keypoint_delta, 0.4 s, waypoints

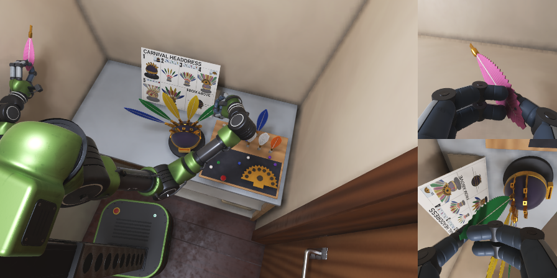R 34 885 555, -44 77 46, -26 38 -89, 0, tips 0 -27 147, 12 -12 122, -12 -11 125. L -715 748 689, 5 -38 92, 3 93 38, 0, tips 0 22 146, 12 13 123, -12 14 121. Base. Camera 2022, 0 91 42, 100 0 0

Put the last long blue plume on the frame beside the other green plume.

R542487504528484548500526456t500488499i500545524m500544520 L501500500499504501499496498t500487496i500502499m500503499 B500500500
